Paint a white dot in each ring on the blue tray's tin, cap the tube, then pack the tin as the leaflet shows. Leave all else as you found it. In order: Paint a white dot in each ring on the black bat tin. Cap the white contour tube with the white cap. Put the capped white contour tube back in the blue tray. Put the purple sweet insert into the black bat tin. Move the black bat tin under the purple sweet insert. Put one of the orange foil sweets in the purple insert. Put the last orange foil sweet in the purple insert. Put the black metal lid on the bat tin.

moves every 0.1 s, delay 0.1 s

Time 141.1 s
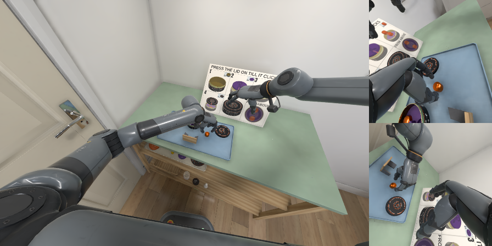C549 R566599361514596525422495562096t517487622i529605624m506607624r487540567e612518263 L532640356499600500403500475023t517481623i526427625m506456575r487460567e433593304

L499508500
hold
hold
hold
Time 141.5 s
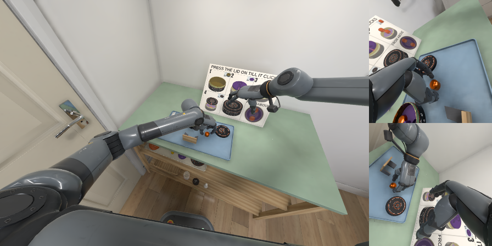C549 R566599361514596525422495562096t517487622i529605624m506607624r487540567e613518263 L532644356499600500403500475023t517481623i526426625m506456575r487460567e433594303

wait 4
Lt500499500
Lt500495500i500504500
hold
Lt500496500i500504500
Lt500496500i500504500
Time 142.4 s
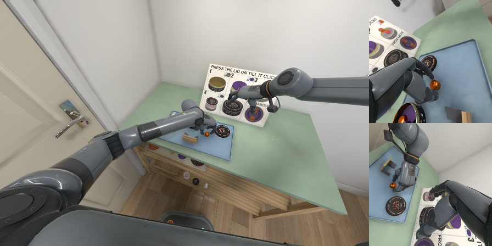C549 R566599361514596525422495562096t517487622i529605624m506607624r487540567e612518263 L532644356500600500403500475019t517478623i526429625m506456575r487460567e433594303

Li500504500
Lt500497500i500504500
Lt500496500i500504500
Li500504500
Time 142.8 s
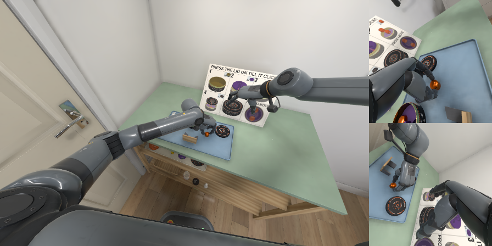C549 R566599361514596525422495562096t517487622i529605624m506607624r487540567e612518263 L532644356500600500403500475013t517474624i525434625m506456575r487460567e433594303

Lt500499500i500501500
Lt501496499i500504499m500500498r500500498
Lt501494498i500506498m500500497r500500497
hold
Lt500493498i499507498m500500497r500500497
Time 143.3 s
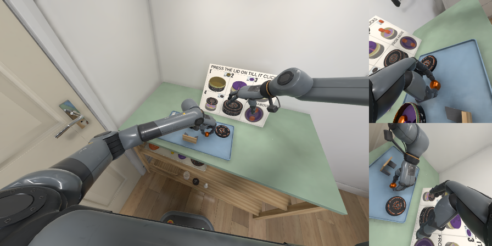C549 R566599361514596525422495562096t517487622i529605624m506607624r487540567e612518263 L532644356500600500403500475010t517472623i525435625m506456573r487460565e433594303

Lm500500497r500500497
Lt501493499m500500497r500500497
Lm500500497r500500497
hold
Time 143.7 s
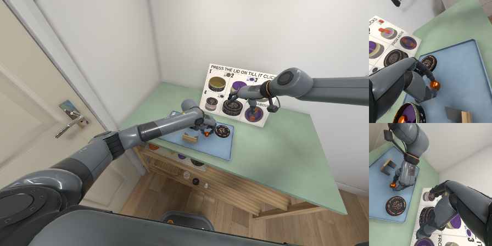C549 R566599361514596525422495562096t517487622i529605624m506607624r487540567e612518263 L532644356500600500403500475010t516472623i525435624m506456569r487460562e433594303

L501499500m500500497r500500497
L501494500
L500488500m500500497r500499498e497493504
L498479500
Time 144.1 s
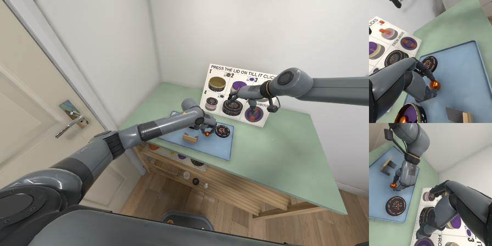C549 R566599361514596525422495562096t517487622i529605624m506607624r487540567e612518263 L533642356500600500403500475010t516472623i525435624m506456566r487460558e433594303

L496472502500501500500
L485475511500506500500t502494499m500499499r500498499
L469486523499512500500
L458494531499517499500
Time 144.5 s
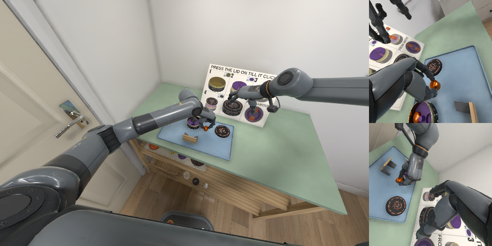C549 R566599361514596525422495562096t517487622i529605624m506607624r487540567e612518263 L525632361499600500401499484010t516472623i525435624m506455564r486458557e429587307

L455498533500518499500
L470498523500512500500
L489498508500505500500
hold
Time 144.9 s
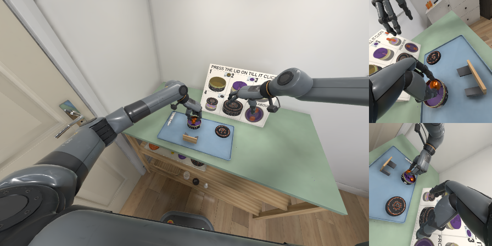C549 R567599361514596525422495562096t517487622i529605624m506607624r487540567e613518263 L513631371500600500400500502010t517472623i525435624m506455564r486457557e428583308

hold
hold
hold
hold
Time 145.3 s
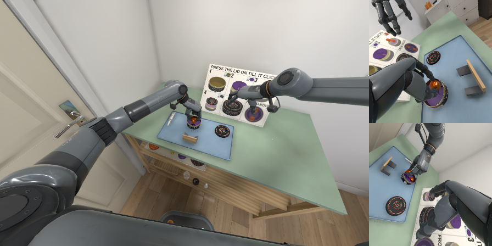C549 R566599361514596525422495562096t517487622i529605624m506607624r487540567e613518263 L512631371500600500400500502010t517472623i525435624m506455564r486457557e427583309

L500505502
L500510503
L499514503
L499517503
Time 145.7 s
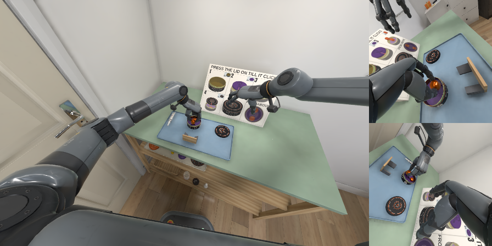C549 R566599361514596525422495562096t517487622i529605624m506607624r487540567e612518263 L512634372500600500400500502010t517472623i525435624m506455564r486457557e428583309

L499516501
L500513500
L500509500
L500506500
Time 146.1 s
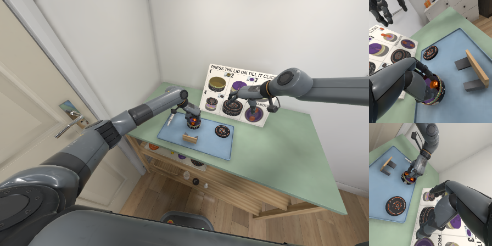C549 R566599361514596525422495562096t517487622i529605624m506607624r487540567e613518263 L512641372500600500400500502010t517472623i525435624m506455564r486457557e430585308

hold
hold
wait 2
Lt501497499i500503499
L500500499500501500500t500501500i500499500
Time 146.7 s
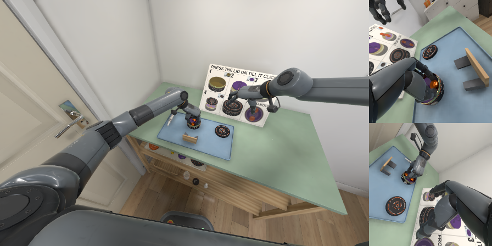C549 R566599361514596525422495562096t517487622i529605624m506607624r487540567e613518263 L512642372500600500400500502010t517472623i525435624m506455564r486457557e431586308

L500500499500502500500
L500500500500502500500t500502500i500498500
Lt500502500
L500498500500501500500
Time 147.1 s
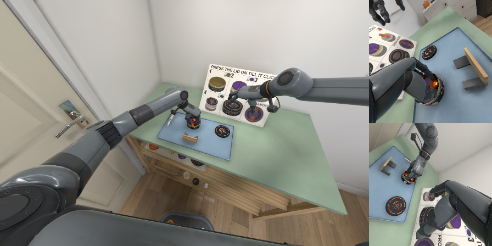C549 R566599361514596525422495562096t517487622i529605624m506607624r487540567e612518263 L512642372500600500400500504012t516473623i525433625m506455564r486457557e431586308

L500493500
L498487500t500502500m500500502r500501501
L491482501m500501505r500501505
R498502500499500501500t500501500i500499500m500499500 L480479504i500499500m500500506r500501505
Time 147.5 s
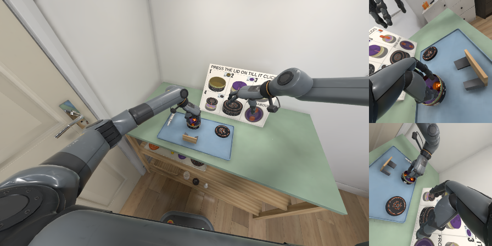C549 R566599361514596525422495562096t517487622i529605624m506607624r487540567e612518263 L512639372500600500400500505014t516475623i525433625m506455564r486457557e431585308

R491516501494505504500e497508512 L463482509m500500506r500501505
R484533501489509508500 L449488513500499500500m500500505r500501505
R480545502486511510500i500503499m500499500 L442491515499498500500m500501504r500501504e472490494
R479549502486512509500 L442490514499498500500m500501503r500501503e474488494
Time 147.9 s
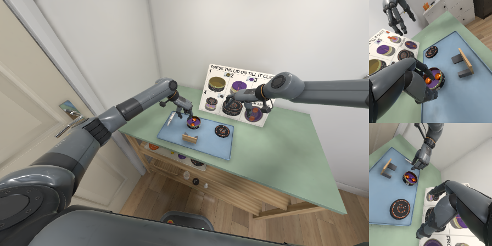C549 R563606361509598515427496568096t517488622i529601625m506606624r487540567e611521268 L497631376500600501400500504016t516476623i525432625m506456572r487459563e421582308

R486547501491508506500 L450491512m500500502
R495541499497503503500 L462493509500499500500r500500501
R500531499 L477495505
R501519500 L491497502
